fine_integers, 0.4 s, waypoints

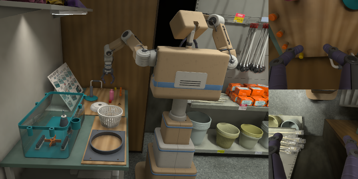R 390 -119 475, 0 0 -100, 0 100 0, 126, tips 0 -74 146, 0 74 147. L 424 533 131, 19 0 -98, 0 100 0, 42, tips 0 29 147, 0 -29 147. Base. Camera -1188 408 711, 93 -6 -37, -4 -100 7
38995,-11920,47467,2,-31394,41,12610,0,-7439,14612,0,7364,14674,42431,53298,13098,6,29537,-35,4169,0,2933,14653,0,-2896,14689,0,0,0

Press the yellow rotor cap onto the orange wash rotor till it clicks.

38958,-11872,47478,1,-31389,44,12610,0,-7436,14613,0,7360,14675,42394,53327,13081,6,29538,-44,4144,0,2921,14651,0,-2873,14686,5089,-1516,2
